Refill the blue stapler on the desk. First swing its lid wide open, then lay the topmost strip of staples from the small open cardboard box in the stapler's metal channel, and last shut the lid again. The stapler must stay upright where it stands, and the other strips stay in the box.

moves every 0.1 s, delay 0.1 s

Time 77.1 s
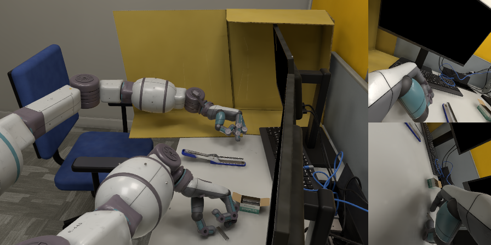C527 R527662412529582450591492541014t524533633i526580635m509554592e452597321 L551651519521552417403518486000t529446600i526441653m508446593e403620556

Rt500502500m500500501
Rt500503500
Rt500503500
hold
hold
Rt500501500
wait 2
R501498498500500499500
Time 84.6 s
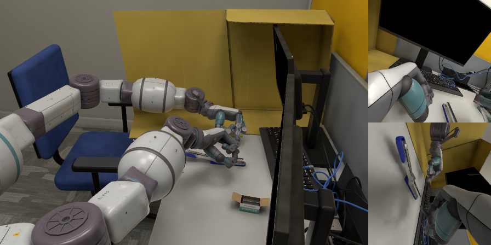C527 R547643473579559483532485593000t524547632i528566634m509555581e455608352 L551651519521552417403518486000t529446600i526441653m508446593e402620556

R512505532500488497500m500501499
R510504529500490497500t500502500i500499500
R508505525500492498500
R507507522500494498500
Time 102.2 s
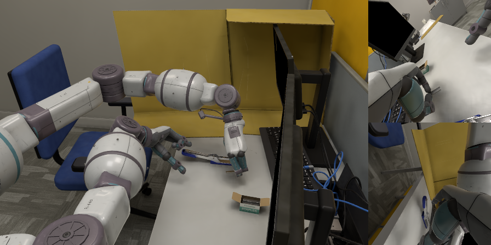C527 R502647482578563495516488598073t522495653i521622655m509554593e456610345 L548657475526596497496504600000t524455633i527431635m508446585e431604539

Rt500511500i500492499 L502486514499501494500
Rt500511500i500492499 L503487518499501492500
Rt500511500i500491500 L504491522499501490500
Rt500511500i500490500 L504494525499501490500
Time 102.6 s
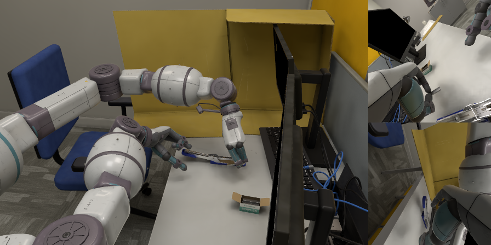C527 R502647482578563495516488598051t521510653i521609654m509554593e456610345 L550651482537593495498506600000t524455633i527431635m508446585e427605542

Rt500511500i500489500 L505498525499501490500
Rt500510500i500489500 L505500524499500491500
Rt500509500i500489500 L503503519499500494500
Rt500498500i500499500 L502503514499500496500
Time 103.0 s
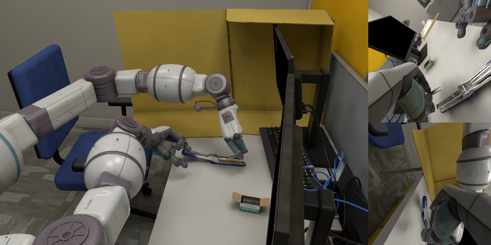C527 R502647482578563495516488598034t521521653i521597654m509554593e456610345 L552650491547588493499508600000t524455633i527431635m508446585e422608546

Rt501505499i501493499m500500498 L501503509500501497500
Rt500498500i500499500m499500500 L501503506
Rt500503500i500496500
Rm500500501
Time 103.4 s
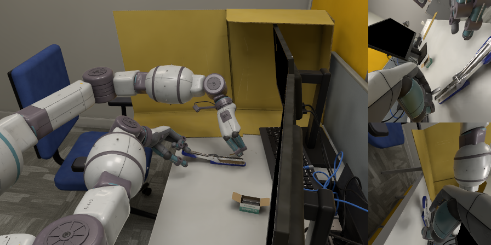C527 R502647482578563495516488598029t522524653i522592654m508554592e456610345 L552652494550586493500508600000t524455633i527431635m508446585e421609546

Rt501513498i502487498m500500497
Rt500501500i500499500m501500500
Rt500501500i500500501m500500501 L500500500
Rt499496501m500500502
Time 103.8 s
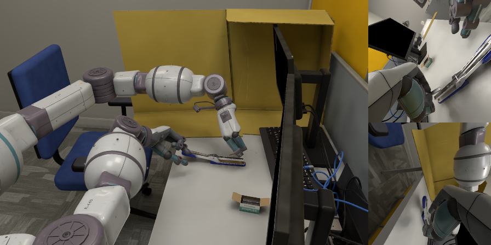C527 R502647482578563495516488598021t522529652i523587654m509554592e456610345 L552652494550587493500508600000t524455633i527431635m508446585e421609546

hold
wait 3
L499501500
L498502500501501501500
L497504500501503501500
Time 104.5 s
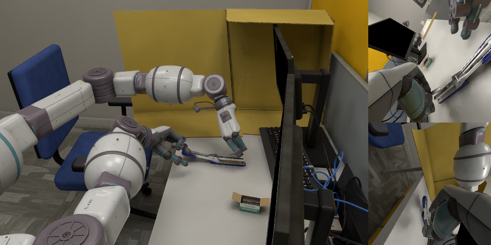C527 R502647482578563495516488598025t521527653i522590655m509554593e456610345 L552652494549587493501507600000t524455633i527431635m508446585e421609546

L498504500501504502500
L499505501
L500504500
L500504501
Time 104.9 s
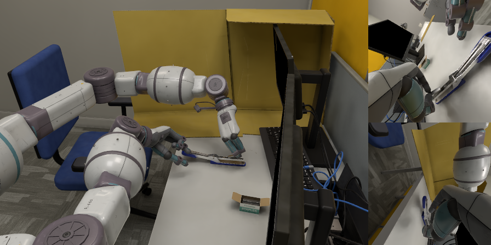C527 R502647482578563495516488598025t521527653i522590655m509554593e456610345 L551654494547588492504507600000t524455633i527431635m508446585e422609546

L500502501
L500502502
L500501502
L500501502
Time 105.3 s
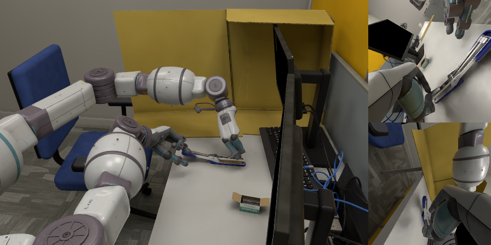C527 R502647482578563495516488598025t521527653i522590655m509554593e456610345 L551655495547588492504507600000t524455633i527431635m508446585e422610546

L500501502
L500501502
hold
L501501500501500502500t499498500
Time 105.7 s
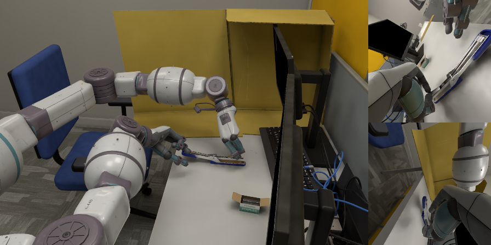C527 R502647482578563495516488598025t521527653i522590655m509554593e456610345 L551655495547588492504507600000t524455633i527431635m508446585e422610546

L501502499501500504500
L502503497501500505500
L501504498501500506500
L501503498501500506500
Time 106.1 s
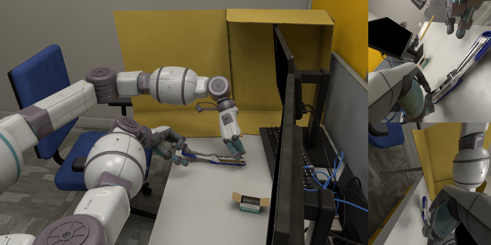C527 R502647482578563495516488598025t521527653i522590655m509554593e456610345 L552656495541591493504506600000t523455634i527431635m508446585e425608544

L501502500501500505500
L501501500500500503500
hold
hold
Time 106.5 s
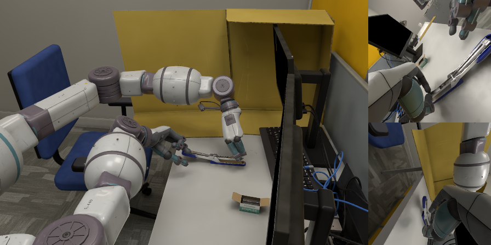C527 R502647482578563495516488598025t521527653i522590655m509554593e456610345 L552657495537593493503506600000t523455634i527431635m508446585e428607542

L500500500500499501500
L500501501501498502500
L501501501501499502500t500499500i500501500
Lt500501500i500499500
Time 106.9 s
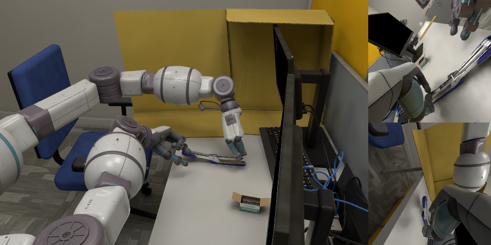C527 R502647482578563495516488598025t521527653i522590655m509554593e456610345 L552657495536593495502505600000t523455634i527431635m508446585e428607542

L500500500
Lt500502500i500498500
Lt500504500i499495500m500500503
Li499494500m500500506
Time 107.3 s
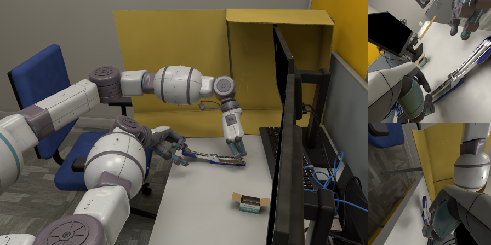C527 R502647482578563495516488598025t521527653i522590655m509554593e456610345 L552657495535593495502505600001t523458634i527427635m508446586e428607541

Lt501503499m500500506
Lm500500503
Lm500500503
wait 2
Lm500499501
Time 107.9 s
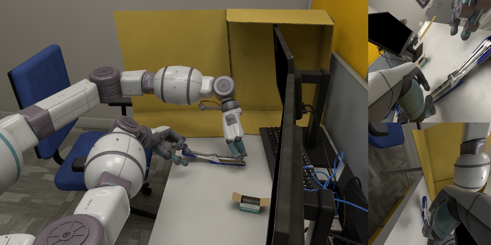C527 R502647482578563495516488598025t521527653i522590655m509554593e456610345 L552657495535593495502505600005t524460633i526424635m509446593e428607541

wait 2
L500497500
L500494500t500502500i500498500
L500489502t500504500i499495500
L501486504t500504500
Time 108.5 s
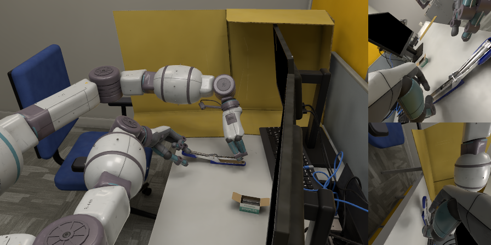C527 R502647482578563495516488598025t521527653i522590655m509554593e456610345 L552655495535593495502505600007t524462633i526422635m509445593e428606541

L501484505
L501486505i500499500
L500489504e500501500
Re500497500 L500493503
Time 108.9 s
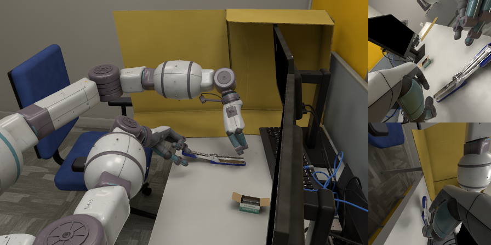C527 R502647482578563495516488598025t521527653i522590655m509554593e456610345 L552649497536593495502505600011t524464633i526419635m509445593e428605541

L500497502
hold
L500499500
hold
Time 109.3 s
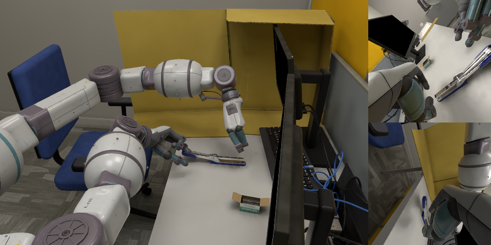C527 R502647482578563495516488598025t521527653i522590655m509554593e456609345 L552648498536593495502505600011t524464633i526419635m509445593e429605541

hold
Lt505498502i499496502m500500501
Lt531484503i499476510m499500518
Lt553462494i500443508m497464555
Lt555441477i505419489m497399553
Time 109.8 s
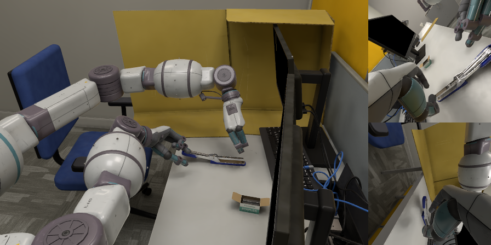C527 R502647482578563495516488598025t521527653i522590655m509554593e456610345 L552648498535593495502505600016t565442635i524379647m507433634e429605541

Lt529432461i509435480m499375517
Lt500442461i510466481m501405483
Lt484462474i508489490
Lt488484490i503500501m500491493
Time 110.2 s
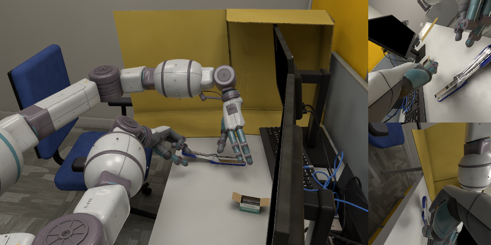C527 R502647482578563495516488598025t521527653i522590655m509554593e456610345 L552648498535593495502505600033t581378594i535329626m506319634e429605541

Lt494505505i494527521m499526516
Lt493526515i489567533m499584518
Lt482544516i491598525m501619479
Lt467555504i497584508m503596445
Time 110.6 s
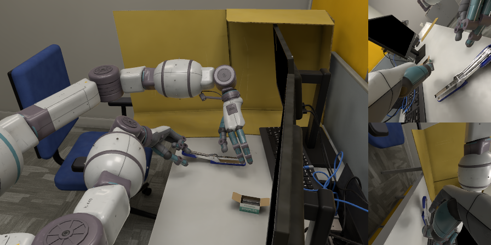C527 R502647482578563495516488598025t521527653i522590655m509554593e456610345 L552648498535593495502505600000t562404608i524407659m507423637e429605541

Lt465548497i501551496m502545444
Lt474532492i501518496m501509472
Lt486514495i500505498m501501491
Lt492503495i500502499
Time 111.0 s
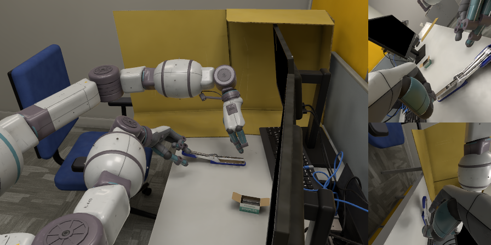C527 R502647482578563495516488598025t521527653i522590655m509554593e456610345 L552648498535593495502505600000t532444602i526439654m508445594e429605541

R500499501 L500500501498498501500t497501497i500502499
R501497503500499500500 L501499504495495503500i501503499
R502495505 L501498509493492506500i501504499
R502494507500499500500 L502498511490490508500
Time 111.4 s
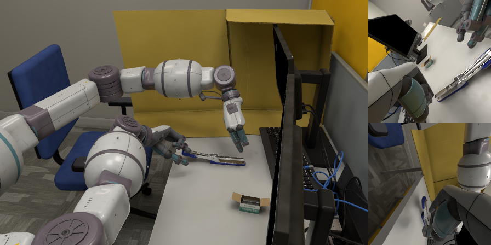C527 R503646483578563495516488598025t521527653i522590655m509554593e456609346 L552648499532594492496510599000t530445600i526442653m509446593e429606541

R502495509 L502498512489488508500i500501500
R502496511500499500500 L502498513488487508500i499499501
R502497511 L502497514488487508500i499498501
R502497510 L502497513487487509500
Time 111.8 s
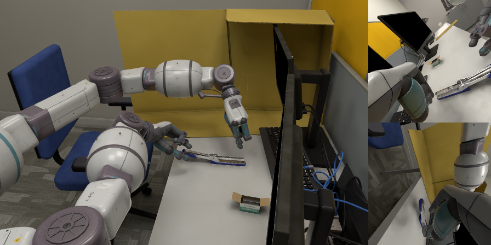C527 R504644487578563496515488598025t521527653i522590655m509554593e455608350 L552647504523595481477524594000t530446600i526440654m509446593e428607542

R502498510 L502498513488487509500
R501499511e498496510 L501498512488488509500
R501500512 L501498512488488508500
R502500512 L501498512488487508500
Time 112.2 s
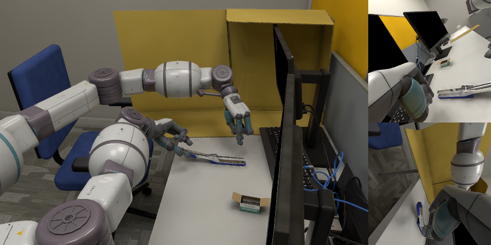C527 R505644492578563496515488598025t521527653i522590655m509554593e455607354 L553646508515594468458535583000t530445600i526440654m509446593e427609543

R501501512 L501501512488487508500
R502501510 L501501511488487509500
R501502509 L500502508488487509500
R500502509 L499501507488487508500
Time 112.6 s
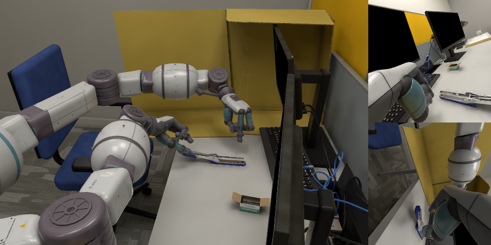C527 R505644496578563496515488598025t521527653i522590655m509554593e454608358 L553646512511589456439541568000t530445600i526440654m509446593e424611545

R500503508t500503500i500496500 L498503507488487508500
R500504507t501506499i501493499m500500498 L498504507488487508500
R500505505t500502500i500497500m500501500 L498505506488488509500
R500504504i500501500 L498504506488488509500
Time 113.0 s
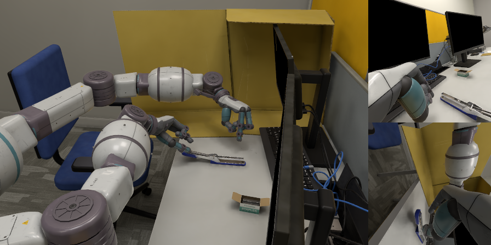C527 R505646499578563496515488598019t522531653i523585655m509554592e454610361 L552647514510582443424543548000t530445600i526440654m509446593e419614548

R500505504m500500501 L499503506488487509500
R499505503i500501500 L498504506488487508500
R499506502 L498504506488487508500
R499507500 L497504506488487508500
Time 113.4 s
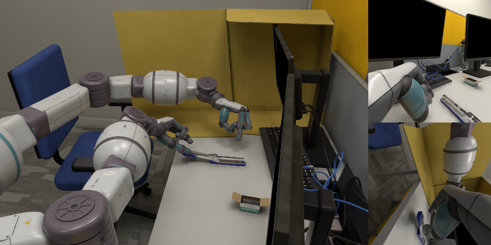C527 R505648500578563496515488598021t521529653i523587655m509554593e454611362 L552648516511573432412539527000t530445600i526440654m509446593e413616552

R499508500 L498503506488487509500
R498507500 L498504506488487509500
R498507500e500499499 L498504505488487508500
R499507500e500500499 L497504506488487508500
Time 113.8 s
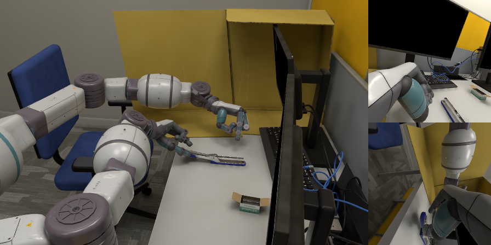C527 R504651500578563496514488598021t521529653i523587655m509554593e454612362 L551649518516562423405530505000t530445600i526440654m509446593e407619555

R499507500 L497504505489488508500
R499507500 L498503504491490507500
R499507500 L499503502493493505500
R499507500 L499501502495495503500
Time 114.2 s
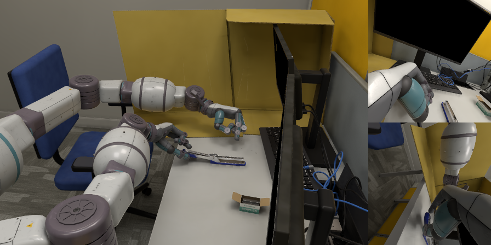C527 R504654500578563496515488598021t521529653i523587655m509554593e454614362 L550650519522553418403519487000t530445600i526440654m509446593e401621557

R499506500 L499501501497497502500
R499505500
hold
hold
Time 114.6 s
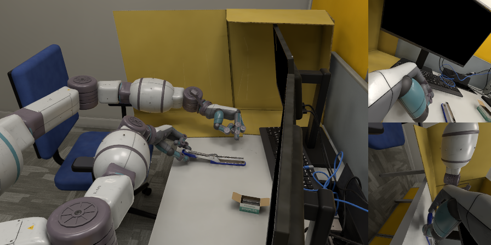C527 R504656500578563496515488598021t521529653i523587655m509554593e454615362 L550650519523552417403518485000t530445600i526440654m509446593e400621557

hold
Rt500504500i500496500
Rt500507500i500494500
R500501500
Ri501494500
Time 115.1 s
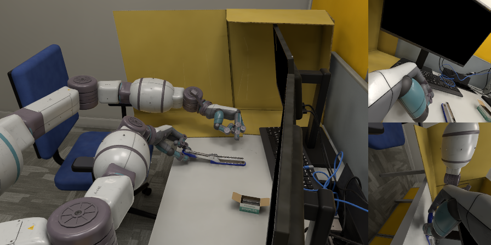C527 R504656500578563496515488598013t522535653i523582655m509554593e454615362 L550650519523552417403518485000t530445600i526440654m509446593e400621557

Rt499500500i501494500
Rt500502499i501496499
Rt501506498i501494498m500500497
Rt501511497i501493497m500499496
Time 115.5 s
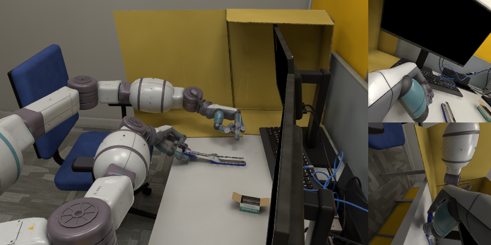C527 R504656500578563496515488598012t522534653i524579655m509554592e454615362 L550650519523552417403518485000t530445600i526440654m509446593e400621557

Rt501510498
Ri501492498m500500496
Rm500500496
Rm500500496
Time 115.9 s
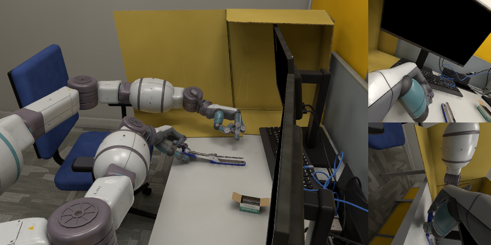C527 R504656500578563496515488598011t522536653i523580655m509554587e454615362 L550650519523552417403518485000t530445600i526440654m509446593e400621557

Ri501491498m500500496
L500500499
Rm500500496 L496501491
L492503482
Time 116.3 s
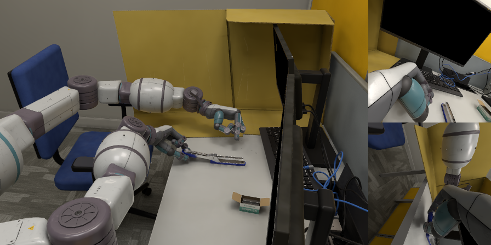C527 R504656500578563496515488598011t522536653i523580655m509554583e454615362 L550650518523552417403518485000t530445600i526440654m509446593e400621557

Rm500501497 L488504472
L487505467
L487506466
Rm500501499 L490507470
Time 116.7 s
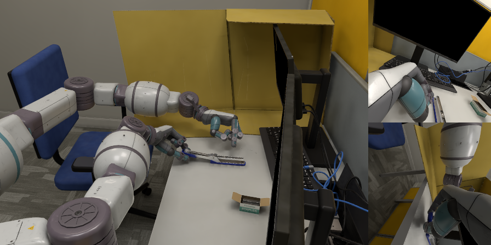C527 R504656500578563496515488598011t522536653i523580655m509555580e454615362 L544653504523552418403518484000t530445600i526440654m509446593e395623559

L493508478
L495509485
L497509492
R500499500 L499507497
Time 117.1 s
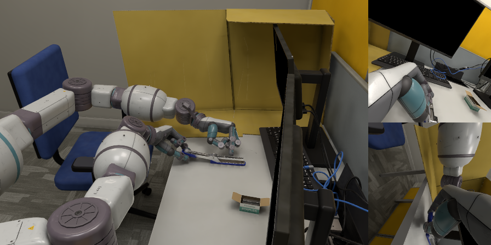C527 R504656500578563496515488598012t522536653i523580655m509556579e454615362 L543656499523552417403518484000t530445600i526440654m509446593e394624559

R500494500 L500504500
R500489500
R502481500 L500501500
R505476500e499485499
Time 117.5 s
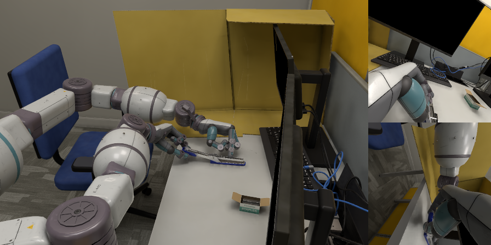C527 R504652500578563496515488598012t522536653i523580655m509556579e454613362 L543657499523552417403518485000t530445600i526440654m509446593e394624559

R509473499e499483499 Li500501500
R511475499e498483498
R514476498500499501500
R516477498
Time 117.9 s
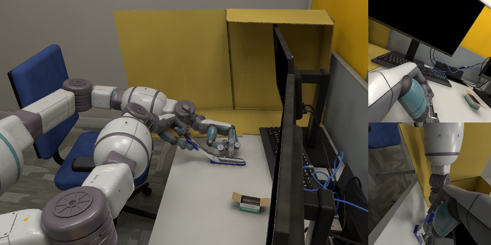C527 R508642500577563496514488598012t522536653i523580655m509556579e453607362 L543656499523552417403518485000t529446600i526440654m509446593e394624559

R519480497
R520483498501500501500
R522485497
R524487497e499494501
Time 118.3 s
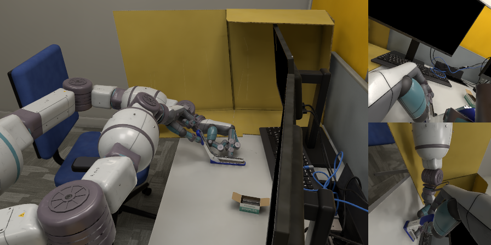C527 R516634498576565497514488598012t522536653i523580655m509556579e453604362 L543657499523552417403518485000t529446600i526441654m509446593e394624559

R526490497e499495503
R526493497500499501500e499496502
R527496496
R527498496501499501500
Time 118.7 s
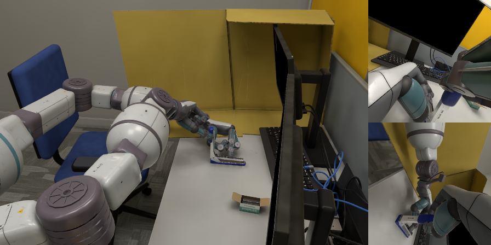C527 R526631497575566497514488598012t522536653i523580655m509556579e453602363 L543657499523552417403518485000t529446600i526441654m509446593e394625559

R525502497
R523503497500499501500 L501500501
R520505497 L501496508
R517506498 L501491516
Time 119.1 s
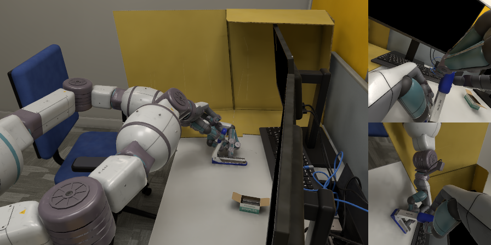C527 R535632495574567498513488598012t522536653i523580655m509556579e453605365 L543656500523552417403518485000t529446600i526441654m509446593e394624559

R516508498501499500500 L502489528
R516510498 L503490535i500499500
R518513497501499501500e501508504 L503492541i500499500
R517516499e500508506 L503493542i500499500
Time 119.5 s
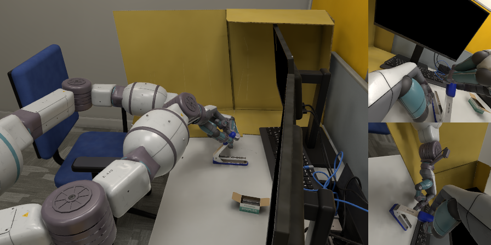C527 R543636494574568500512487598011t521536653i523580655m509556579e453608366 L544652515523552417403518485000t529446600i526441653m509446593e394624559

R516518498502500501500e501510504 L503493539
R515520498502500500500e501514502 L503495531
R515520497502499500500 L502497521
R512520499502499500500 L501499514
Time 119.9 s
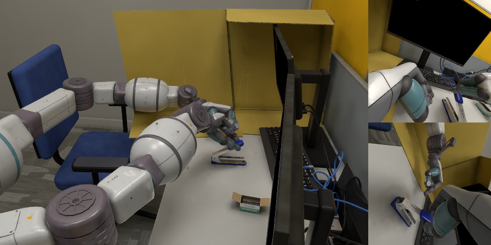C527 R548643494573568501512485598011t521536653i523580655m509556579e453613367 L545650526522552417403518485000t529446600i526441653m509446593e395624559

R509518499 L500499508
R505515499
R503513499
R503511499t503508498
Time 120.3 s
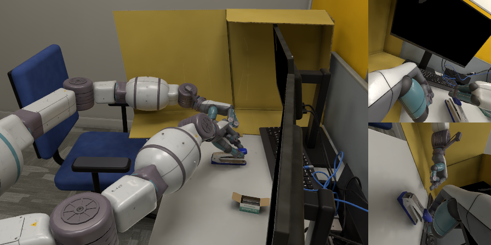C527 R551649493573568503511484598011t521536653i523580655m509556579e453618368 L545650528523552417403518485000t529446600i526441653m509446593e395624559

R502509500
R502507500
hold
hold
